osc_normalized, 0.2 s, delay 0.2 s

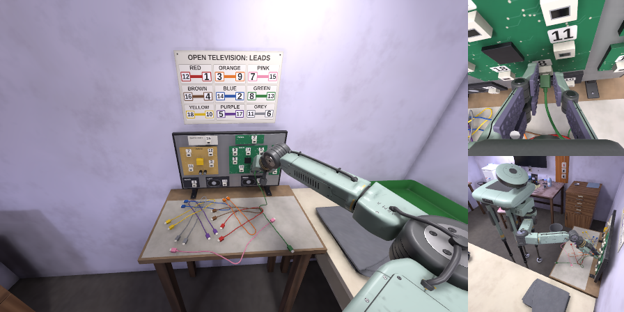R 878 -142 168, 73 13 -67, -4 -97 -22, 19. Base. Head -3 27. Camera 247 -5 566, 89 -5 -45, -5 -100 0

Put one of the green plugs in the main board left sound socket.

[0.003, -0.001, -0.002, 0.000, 0.000, 0.000, 1.00, 0.000, 0.000, 0.000, 0.000, 0.000]
